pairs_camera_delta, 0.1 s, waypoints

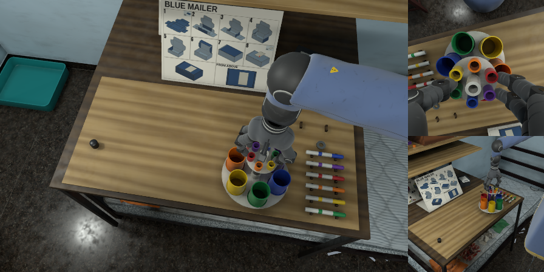R 162 49 866, 1 43 90, -90 -40 20, 64, tips 0 -43 176, 15 43 178, -15 43 178. Base. Camera 1797, -1 -44 -90

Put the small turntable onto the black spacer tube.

position x=-1 y=+2 z=+2 rotation rx=-0.2 ry=+0.0 rz=+0.0 grip=-15 thumb thumb_x=+0 thumb_y=+14 thumb_z=-3 index index_x=+0 index_y=-11 index_z=-2 middle middle_x=+0 middle_y=-11 middle_z=-2 | base forward=+0 left=+0 turn_left=+0.0
